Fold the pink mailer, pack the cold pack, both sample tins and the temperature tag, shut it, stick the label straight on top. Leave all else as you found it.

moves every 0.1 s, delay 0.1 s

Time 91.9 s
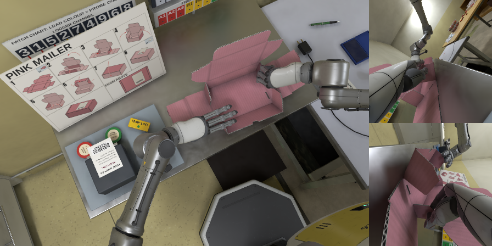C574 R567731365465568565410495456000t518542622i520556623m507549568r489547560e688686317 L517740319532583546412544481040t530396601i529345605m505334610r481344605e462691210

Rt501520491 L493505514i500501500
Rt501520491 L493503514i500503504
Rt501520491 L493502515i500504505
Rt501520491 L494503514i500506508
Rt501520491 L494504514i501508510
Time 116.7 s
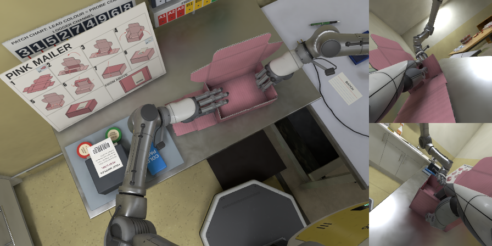C574 R571736353480598491410478462004t518544631i524564634m507565633r489565630e676654345 L516746331552583520424556468040t531395600i528343602m505334610r482344607e468694233

R495504497507501483500t500518493 Li502504504r497499496
R496505498506500486500t500518493m500497500 Lt500501501r500499498
Rt500519492i499489496r500499500 Lt500501501r502499501
Rt500520492m500499500
Rt500520491
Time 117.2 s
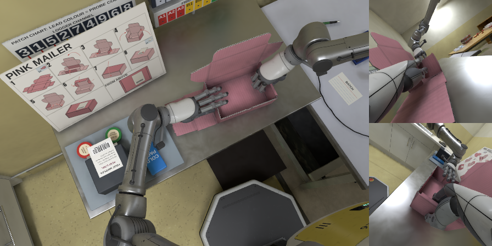C574 R570736353504600501408504462004t517542632i524562633m507563633r489563630e667645351 L516746331552583519424556467040t530396601i529344603m505334610r479343604e468694233

Rt500520491m500498499r500499500 Li501503504r501501501
Rt500520491
Rt500520491 Lr501501501
R501505500t500520492 L501502499t500500499i500505505
R504505500t500520492 L505502500i500505506
R507505501501500499500t500520492r500498500 L508502501
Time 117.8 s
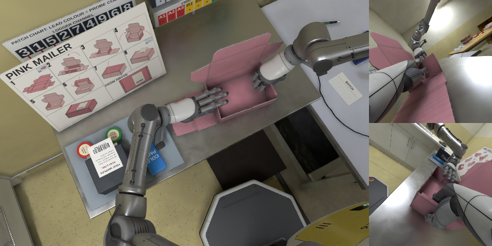C574 R571736353504600501408504462004t517543632i524562633m507563633r489563630e667645351 L516746331552583519424556467040t530396601i529345604m505334610r481344605e468694233

R510505502t500519492 L509502501t500499500
R512505503500500499500t499518493i498487496m499496499 L509502501t500498499
R513505503t499517492r500496499 L509501501t500499499r499500500
R513505503t499517493 L510501502t500499500i500505506
R512505502t499517493m500495498 L510502502t500501501
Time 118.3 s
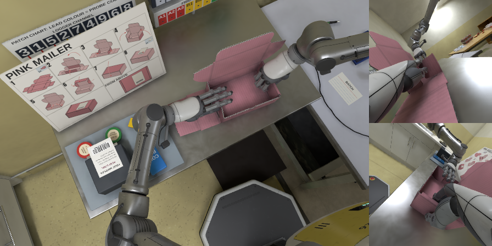C574 R574736354504600501408504461004t518544632i524564634m506565634r489564631e669644350 L520746332552583519424556467039t531395600i529344604m505334610r481344605e469695234

R510505502t499517493i499487495r500495498 L508502501
Rt499517493 Li501504505
Rt499519492i499485494m500494498
Rt499519492r500496499 Li501504504
Rt499519492
R505505500t499510497i499493498m500497499r500498499 Li502504504
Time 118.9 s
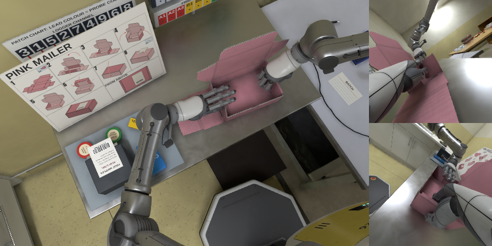C574 R576736355504600501408504461004t518544632i524563634m507564634r488564631e671643350 L522746332552583519424556467040t530396601i528345604m505334610r481344605e470696234

Rt500501500i499500500m499500500r500500499 Li502505505
Rt500499500i500501500m500501500r500501500
hold
Rt500499500i500500499m500501500r500501500 Li501504504
Rt500499500i500500499r500501500 Lt500499499
Rt499495500i500504500m500505500r500505500
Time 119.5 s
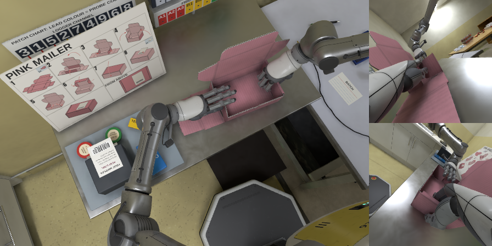C574 R577737355505600501408505462008t517542632i524566634m506566634r488566631e672644350 L523746333552583519424556467039t530396601i529347606m505334610r481344605e470696234

Rt498487501i500511501m500510500r500506500 Li501504504
Rt497483501i500516501m500513500r500512500 Lr500499500
Rt497485502i500513501m500511501r500512500
Rt498490501i500505501m500505501 Li501503503
Ri500499501
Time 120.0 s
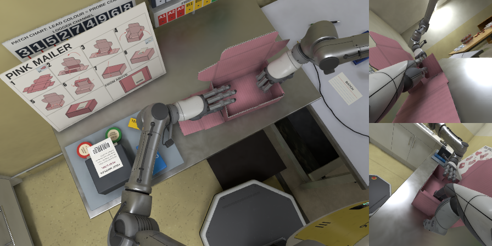C574 R577738355505600501408505462039t515525633i525582635m506580634r488578631e672644350 L523746333552583519424556467038t530395601i529348607m505334610r481341603e470696234

Ri500498500 Li501502502r500503504
Li501501502r500504504
R500490499 Lr499504504
R500472499 Li501501502
R500460499500502501500e508475502 Li500501501r499500500
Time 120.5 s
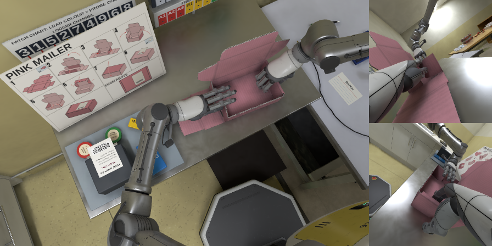C574 R577733355505600501408505462044t514521634i524581635m506581635r488582631e673641350 L523746333552583519424556467039t531395601i529345605m505334610r481344606e470696234

R501457497500505501500 Li500501502
R502464495499509502500
R503472494498514504500 Lt500501500
R503484494499522503500 Li501502503
R502493496499532502500 Li501503504
